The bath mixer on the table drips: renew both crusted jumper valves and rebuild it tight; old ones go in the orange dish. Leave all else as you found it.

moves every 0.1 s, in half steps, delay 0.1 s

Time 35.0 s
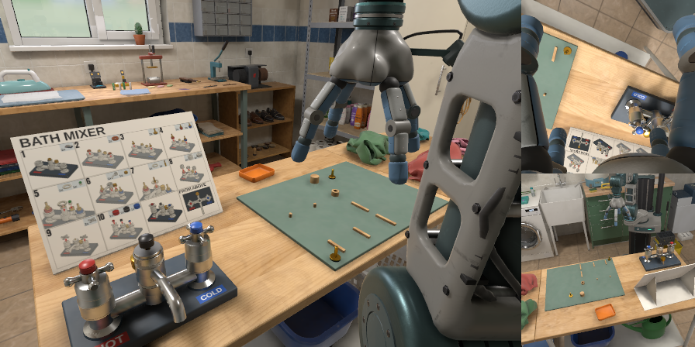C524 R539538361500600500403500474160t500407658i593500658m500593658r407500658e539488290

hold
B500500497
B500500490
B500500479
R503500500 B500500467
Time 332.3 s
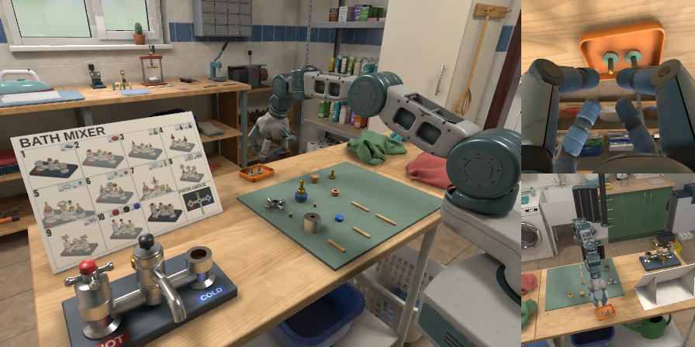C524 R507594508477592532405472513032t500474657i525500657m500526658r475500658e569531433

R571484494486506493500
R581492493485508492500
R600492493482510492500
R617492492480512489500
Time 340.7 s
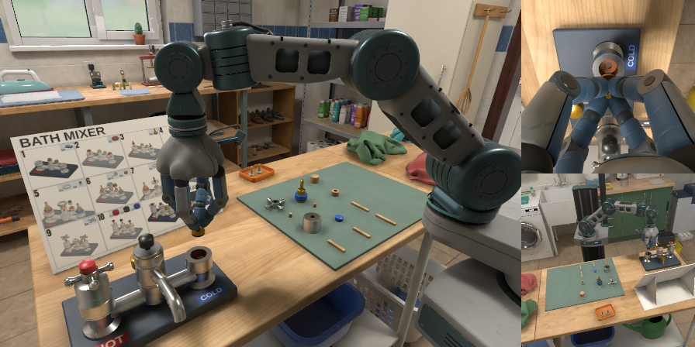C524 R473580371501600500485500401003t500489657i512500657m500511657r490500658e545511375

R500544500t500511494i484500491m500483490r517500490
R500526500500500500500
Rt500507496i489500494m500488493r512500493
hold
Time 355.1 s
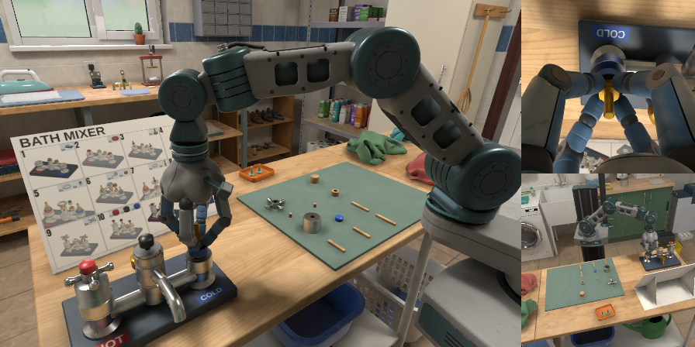C524 R474587371500600500404500528017t500482657i519500656m500518657r483500657e545510374

R497500497498620501500
R497500497498620501500
R497500497498620501500
R497500497500620500500
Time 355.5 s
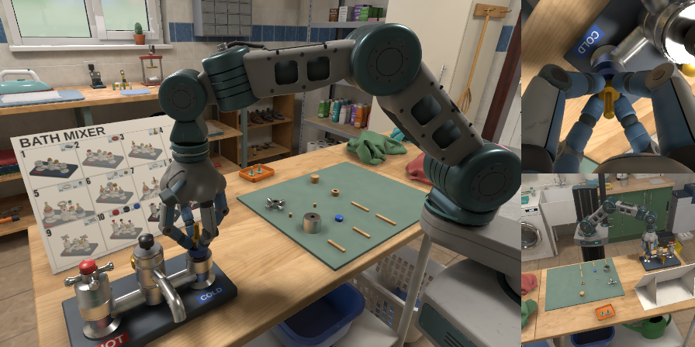C524 R474587371500600500459500591017t500482657i519500656m500518657r483500657e545508374

R497500497500620500500t500520489m501466477
R496500498500622500500
R497500500500622503500e500498500
R497500500500618503500
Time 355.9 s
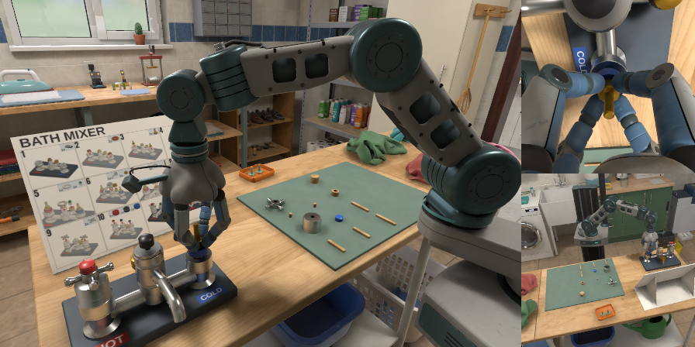C524 R474587371501600500543499590017t500482657i519500656m500518657r483500657e544507372

R497500500500604503500
R497500500500584500500
R497500500500548500500
R497500500501518502500
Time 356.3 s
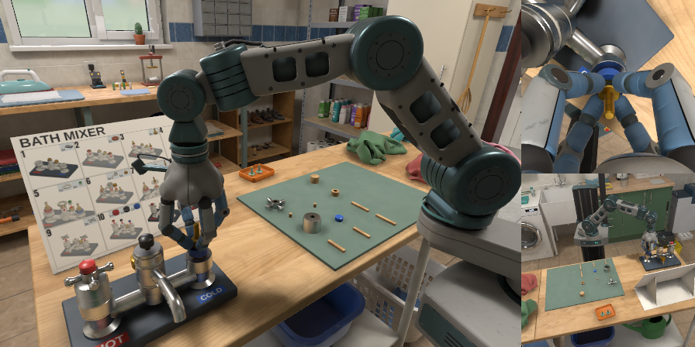C524 R474587371501600500586500551017t500482657i519500656m500518657r483500657e544506372

hold
hold
R497500500500496500500t500515492i475500485m501474484r525500484
R497500500500492500500t500505498i491500496m500490496r509500496
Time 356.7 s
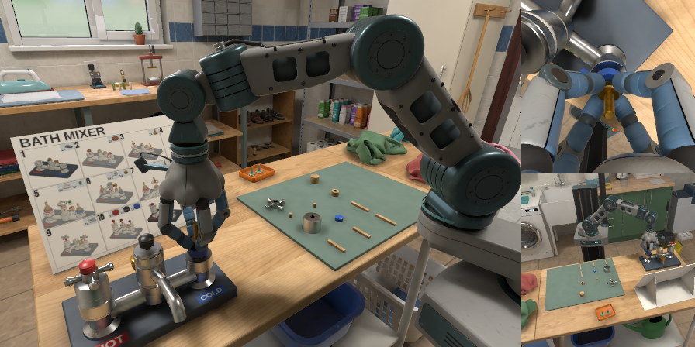C524 R474587371500600501587500549017t500482657i519500656m500518657r483500657e544506372

R498500501498480501500t500499500i501500500m500501500r499500500
R498500501498462501500t500497500i503500500m500503500r497500500
R498502501500428500500t500495500i504500500m500504500r496500500
R498502501500396500500m500503499
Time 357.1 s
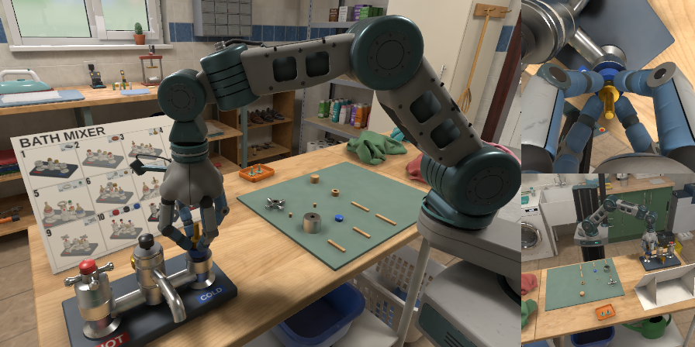C524 R474588371500600500570500572024t500479657i522500657m500522658r480500657e544507372

R500500500500378500500t500498500
R501498502500374500500i499500500
R501498502500374500500t500499500i499500500m500501500r497500500
R501500502500374500500i501500500m500501500
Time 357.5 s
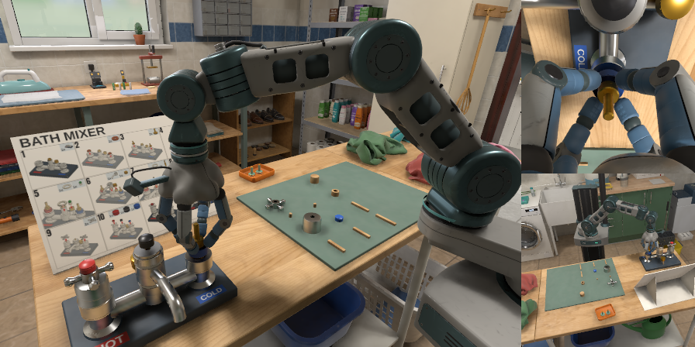C524 R474587371500600500489500599028t500477657i523500657m500523657r478500657e544508373

R501502502500374500500e505512509
R500500500500376500500m500501500
R500500500500376500500
R499500498500374500500t500499500
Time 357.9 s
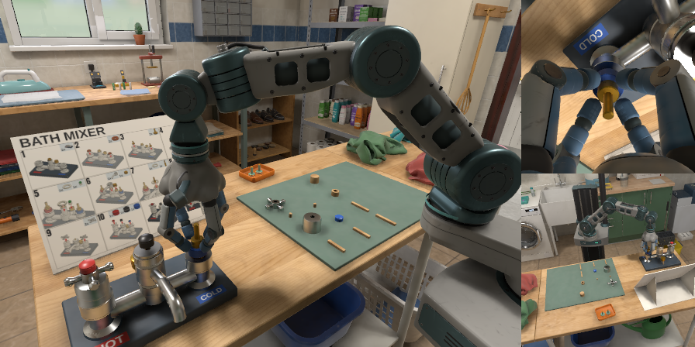C524 R474587371500600500415500553030t500476657i525500657m500524657r475500657e545510374

R500500500499374498500
R501498502499376498500
R500500500500376500500
R500500500500374500500
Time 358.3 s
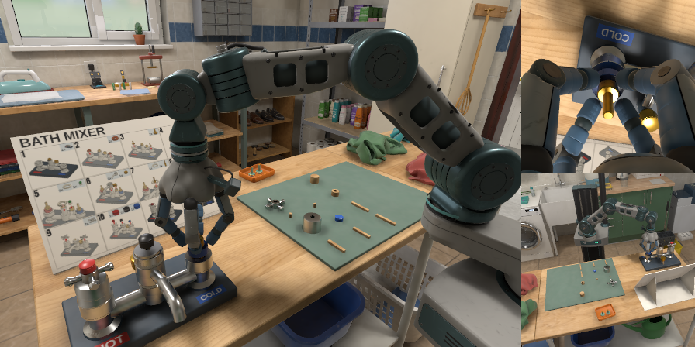C524 R474587371500600499402500478031t500475657i525500657m500525657r475500658e545510375

R500500500500374500500e501512504
R501500502500374500500
R502500499500374500500
R502500499500376500500
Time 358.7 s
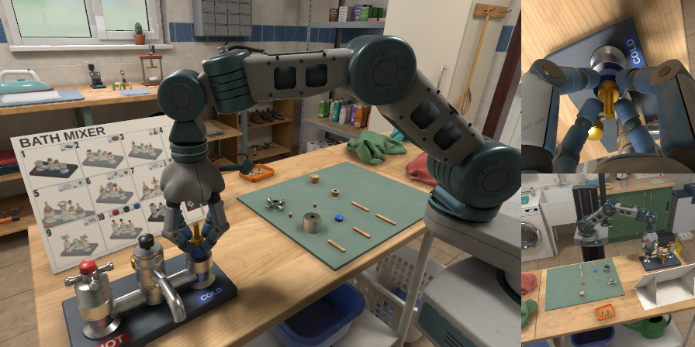C524 R474588371501600500468500405031t500475657i525500657m500525657r475500658e545513376

R499500498500376500500
R498500501500376500500
R500500500500374500500
R500500500501378502500e504508499
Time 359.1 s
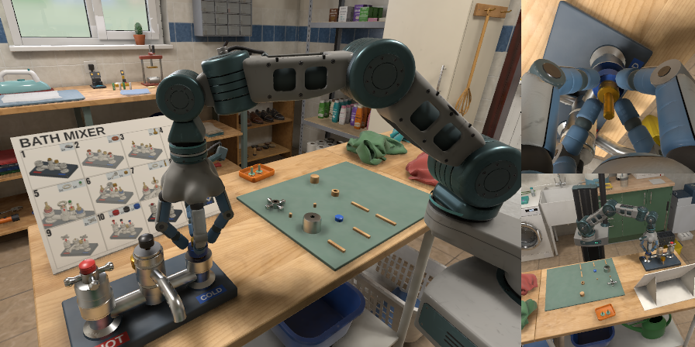C524 R473588371501600500554500416031t500475657i525500657m500525657r475500658e544514376

R501498502500394503500
R501500502500416500500
R500500500500450500500
hold
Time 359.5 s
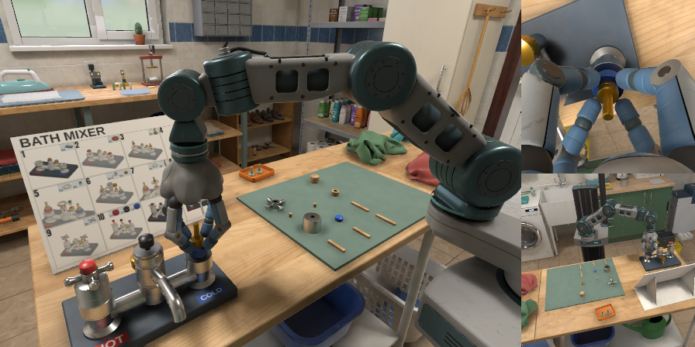C524 R473588371500600500592500461031t500475657i525500657m500525657r475500658e545515376

hold
hold
hold
R500500500500502500500t500504500i496500500m500496500r505500500
R500500500500504500500
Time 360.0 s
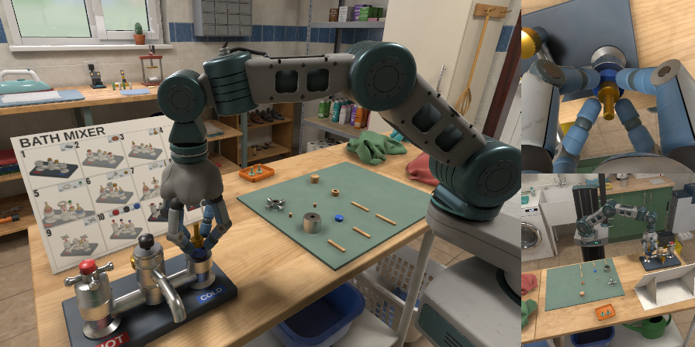C524 R473588371500600500592500462031t500475657i525500657m500525657r475500657e545515376

R500500500500508500500t500504500r505500500
R500498500500512500500t500504500i496500500m500496500r505500500
R501498502500520500500t500504501i496500501m500496501r505500500
R501500502500536500500t500504500i499500500m500501500r500500499
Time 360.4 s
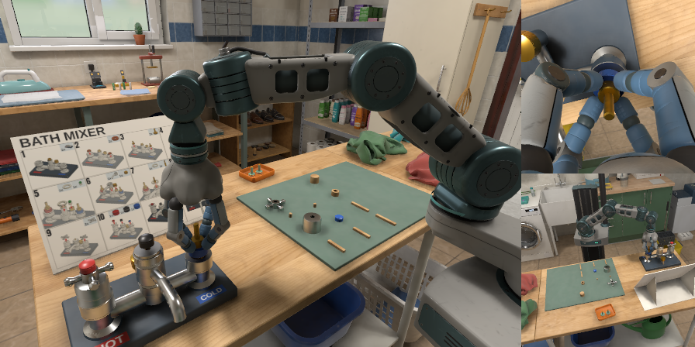C524 R473587371500600500590500456022t500480657i521500657m500521657r480500658e545514376

R500500500500572500500t500503498i494500497m500494497r508500496
R500502500500604500500t500512493i481500489m500480489r521500488
R502500499500620500500t500519488i470500481m500468480r533500480
R502498499500624500500t500521487i467500478m500466478r535500477e500498500
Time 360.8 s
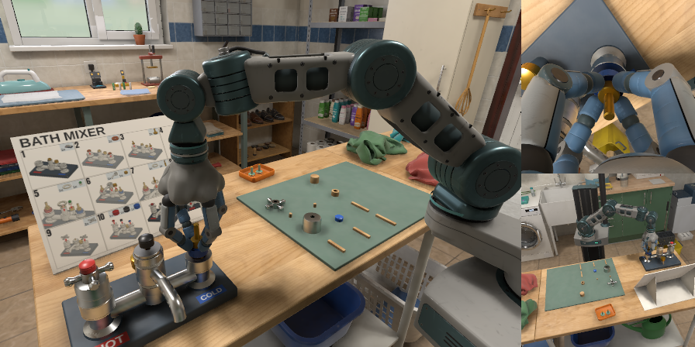C524 R473588371500600500561500421019t500482657i519500657m500520657r481500657e545514376

R500498500500626500500
R502498499500626500500
R502498499500624500500
R500498500500624500500
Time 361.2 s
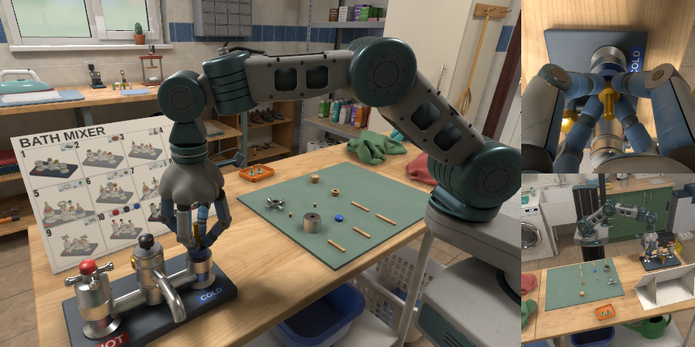C524 R474588371500600500476500403017t500483656i519500657m500519657r482500657e545513376

R500498500500624500500
R500498500500624500500e500498500
R499498498500624500500
R499498498500626500500
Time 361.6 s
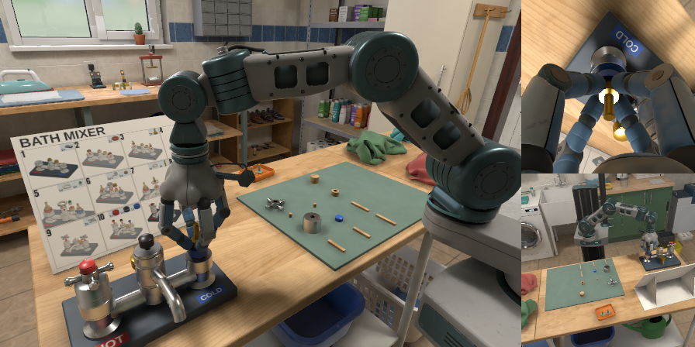C524 R474588371500600500406500467017t500483656i519500657m500519657r482500657e545511375

R499498498500626500500
R500498500498624501500
R500498500498624501500
R498498501500624500500
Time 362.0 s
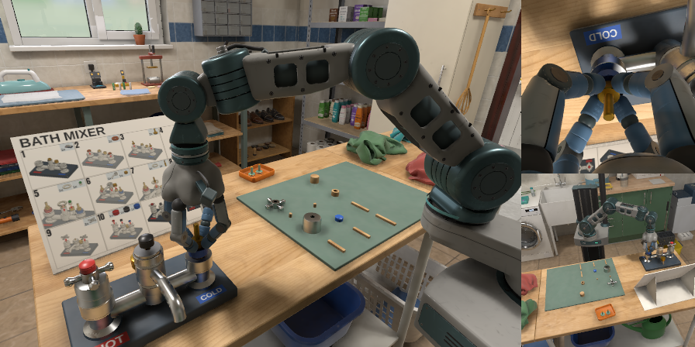C524 R474588371500600500415500553017t500483656i518500656m500519657r482500657e545509374

R497498500500624500500
R498498501500624500500e499498498
R498498501500626500500
R498498501500626500500
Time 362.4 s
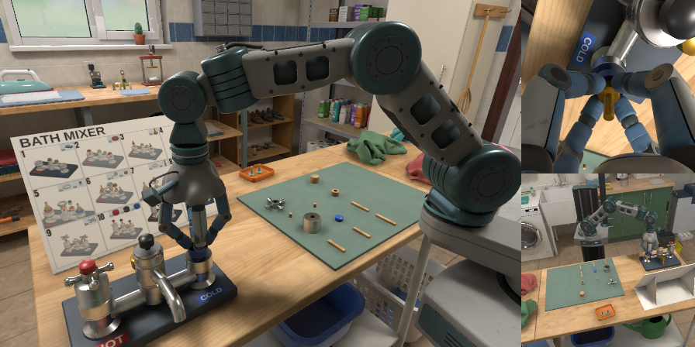C524 R474588371500600500488500599017t500483656i518500656m500519657r482500657e544508373

R498498501501626502500
R498498501501622502500
R498498501501606502500
R500498500500584500500
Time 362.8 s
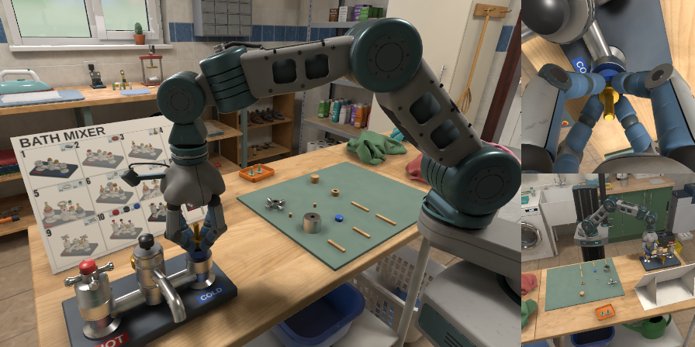C524 R474588371500600500561500579017t500483656i518500656m500519657r482500657e544507372

R501498502498548501500
R501498502500518500500
Rt500517490i471500481m500470480r531500480
R501498502500500500500t500519489i469500480m500469479r532500479
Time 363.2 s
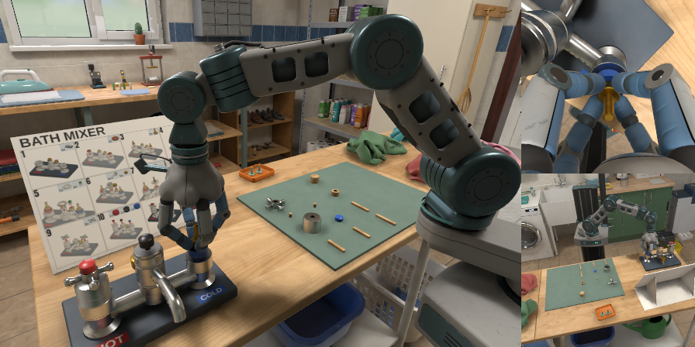C524 R474588371500600500587500549017t500483656i518500656m500519657r482500657e544506372

Rt500514493i476500486m500475485r525500485
Rt500513493i477501486m500476486r524501486
Rt500507497i488500494m500488494r513500494
R500498500500498500500t500501500i499500500m500499500r501500500
R500498500500488500500t500498500i502500500m500502500r498500500
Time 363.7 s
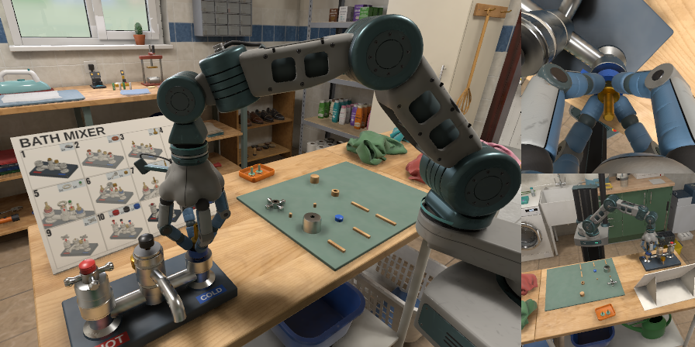C524 R474588371500600500587500550018t500482656i519500657m500519657r482500657e544506372

R501498502500474500500t500496500i504500500m500504500r496500500
R501500502500446500500t500497499r497500499
R500500500500410500500e502510509
R500500500500384500500i501500500
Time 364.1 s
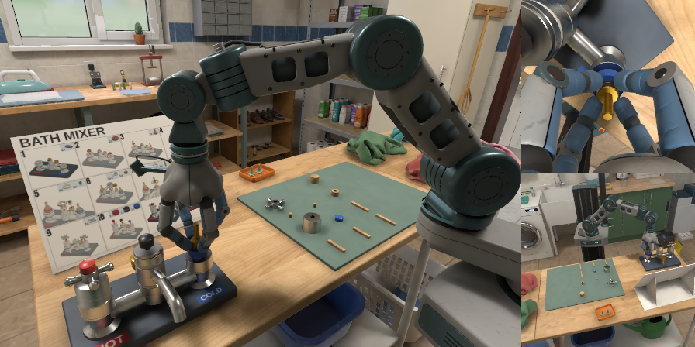C524 R474588371500600500570500572026t500478656i523500657m500523657r478500657e544507373

R501500502500376500500t500499501i501500500m500501500r498500500
R500500500500374500500t500498501i501500500m500501500r498500500
R499500498500374500500
R500500500500376500500i501500500m500501500
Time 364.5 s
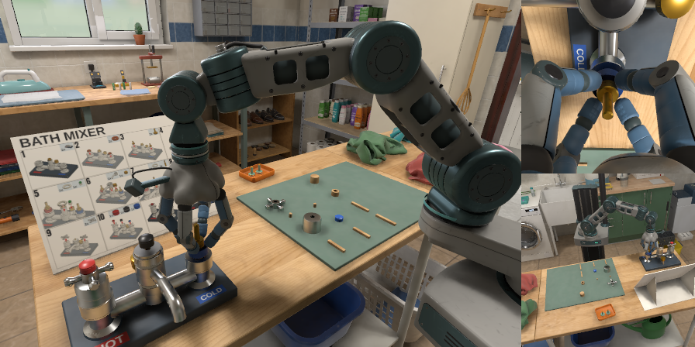C524 R474588371500600500500500600028t500477657i523500657m500524657r477500657e544508373

R500498500500376500500t500499500r499500500
R500500500500374500500
R500500500499374498500e502514509
R500500500499374498500
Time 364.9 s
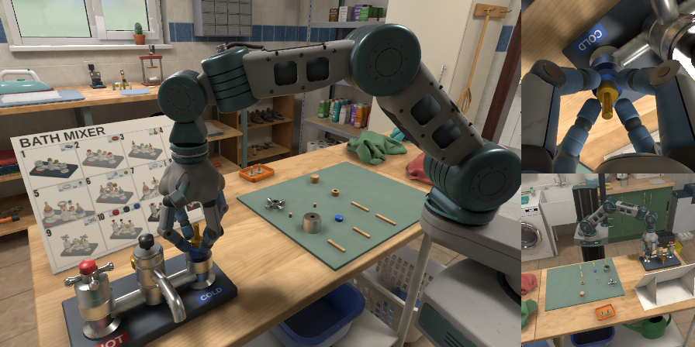C524 R473588371500600500415500553030t500476657i524500657m500525657r475500657e545510375

R501500502500376500500
R502500499500376500500
R500500500500376500500
R500500500500374500500
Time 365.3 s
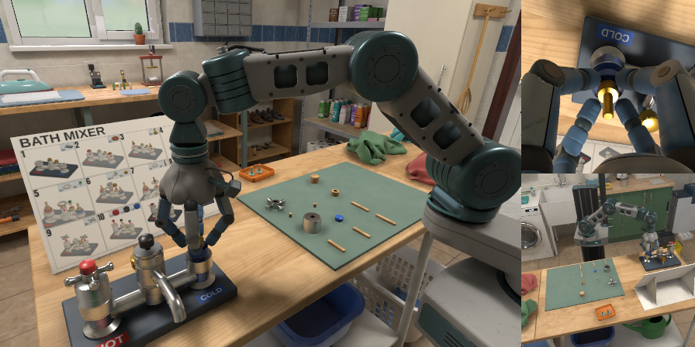C524 R474588371500600500402500478030t500475657i524500657m500525657r475500657e545511375

R500500500500374500500
R502498499500374500500
R500500500500376500500e500514503
R500500500500376500500
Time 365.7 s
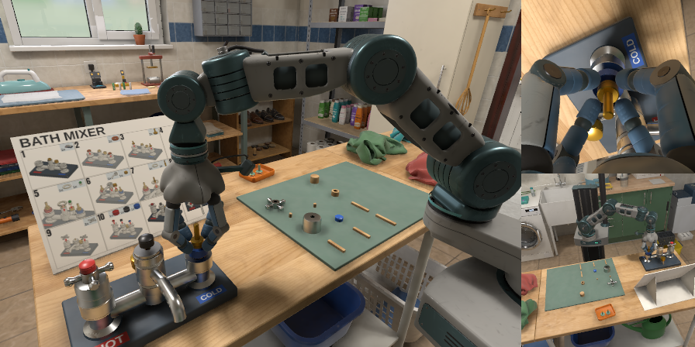C524 R474588371500600500457500410030t500475657i524500657m500525657r475500657e545512376

R500500500500374500500
R500500500500374500500
R502500499500374500500
R500500500500386500500
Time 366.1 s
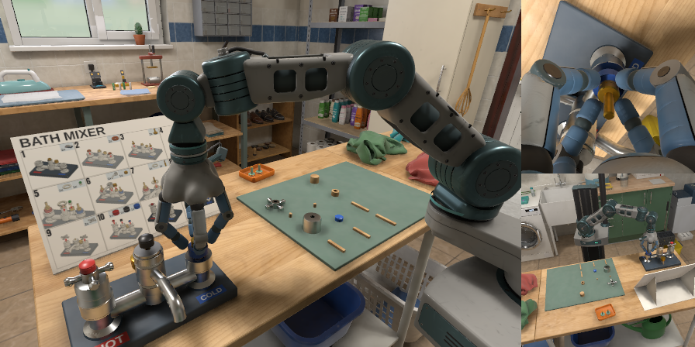C524 R474588371501600500554500416030t500475657i524500657m500525657r475500657e545514376

R500500500501404502500
R500500500501434502500
R501498502500468500500
R501498502
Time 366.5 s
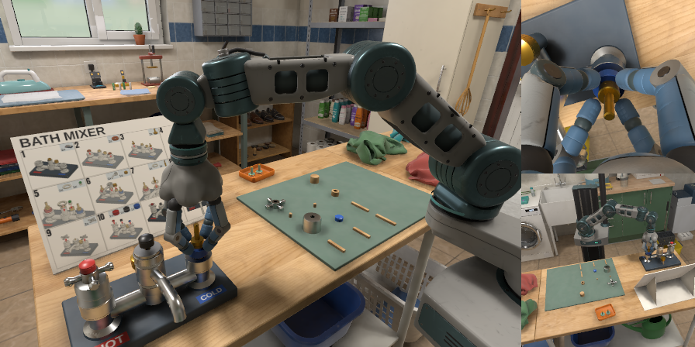C524 R474588371500600501592500461030t500475657i524500657m500525657r475500657e545514376

R500500500
hold
Rt500504500i496500500m500496500r504500500
hold
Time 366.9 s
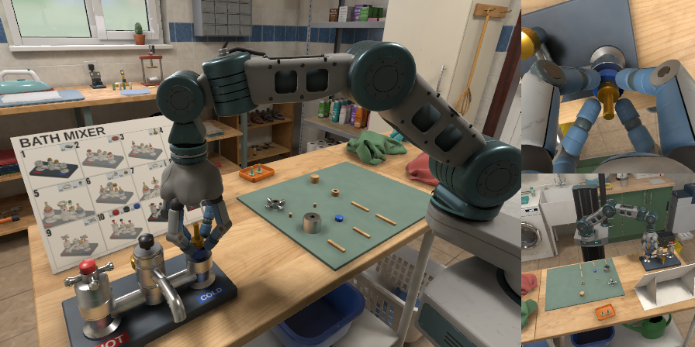C524 R474588371501600501592500462030t500475657i524500657m500525657r475500657e545514376

R500500500500504500500m500496500r504500500
R500500500500508500500t500504500i496500500m500496500r504500500
R500500500500510500500t500504500i496500500m500496500r504500500
R500500500500520500500t500502500i501500500m500501500r504500500
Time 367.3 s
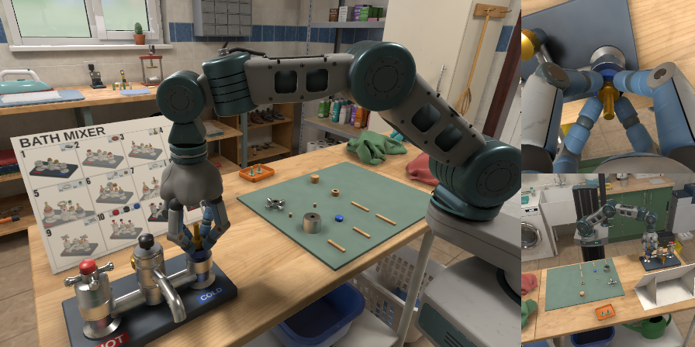C524 R474588371501600501591500459023t500480657i521500657m500521657r479500657e545514376

R500500500500538500500t500503498i493500497m500492497r507500497
R500500500500572500500t500512493i480500489m500479488r520500489
R501500502500604500500t500520488i468500480m500468479r530500480e503502503
R501500502500620500500t500521487i467500478m500467478r532500478
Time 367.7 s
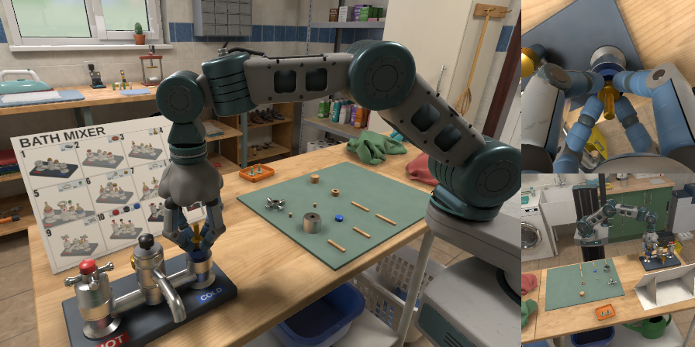C524 R473588371501600500569500428018t500482656i519500657m500519657r482500657e545514376

R501498502500624500500t500520488r531500479
R500498500500626500500
R502498499500626500500
R502498499500624500500
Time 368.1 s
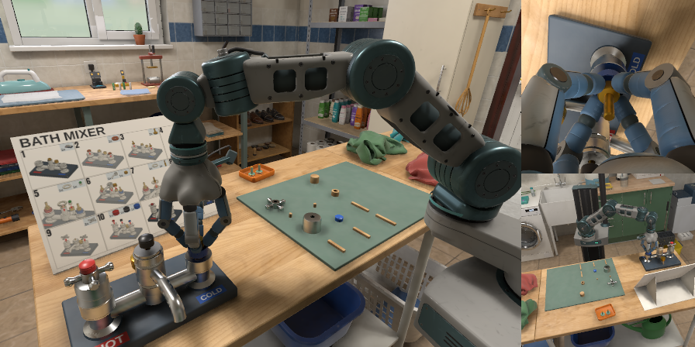C524 R474588371500600500487500401017t500482656i519500656m500518657r482500657e545513376

R500498500500624500500e500498500
R500498500500624500500
R500498500500624500500
R500498500500624500500
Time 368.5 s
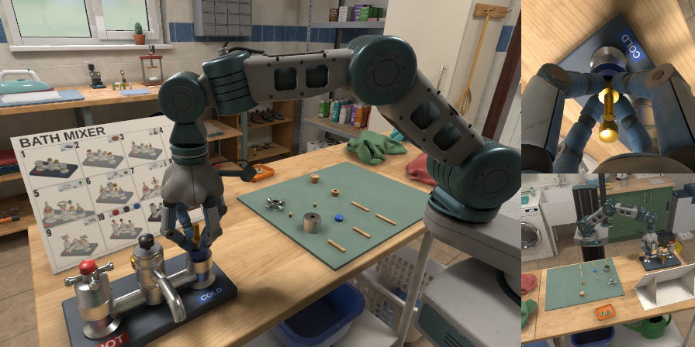C524 R474588371500600500415500447017t500482656i519500656m500518657r482500657e545512375

R500498500500626500500
R499498498500626500500
R499498498500624500500
R499498498500624500500e502496499
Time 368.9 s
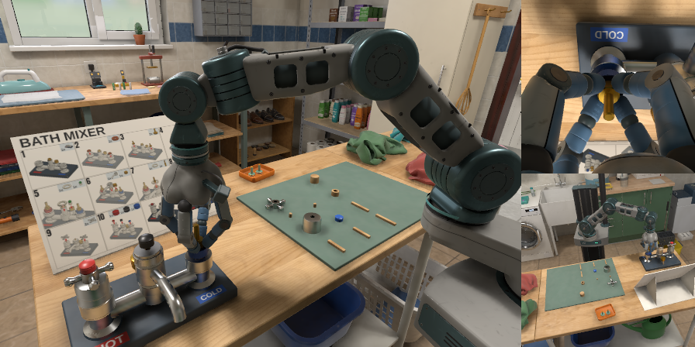C524 R474588371500600500403500523017t500482656i518500656m500518656r482500657e545510375

R500498500500624500500
R500498500500624500500
R498498501500624500500
R498498501500626500500
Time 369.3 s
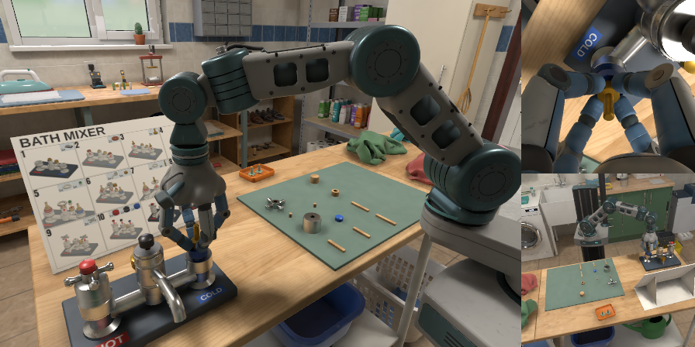C524 R474588371500600500466500594017t500482656i518500656m500518657r482500657e544509374

R498498501501626502500
R498498501501624502500
R498498501500622500500e500500500
R498498501500606500500
